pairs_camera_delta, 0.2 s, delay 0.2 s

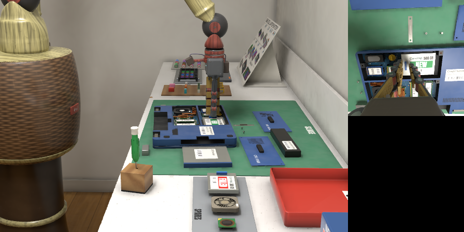R 130 -21 1705, 0 96 28, 3 28 -96, 18. Base. Camera 511, -1 -96 -28

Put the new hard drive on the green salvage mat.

position x=+0 y=+8 z=+2 rotation rx=+0.0 ry=+0.0 rz=-0.1 | base forward=+0 left=+0 turn_left=+0.0
